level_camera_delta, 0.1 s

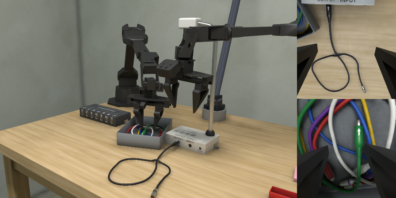R 1 334 948, -1 100 2, -95 -2 32, 41. L 103 221 793, -4 100 4, 76 5 -65, 66. Camera 378, 0 24 97, 100 0 0

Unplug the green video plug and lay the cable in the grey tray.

R487459494500522500519 L500500500
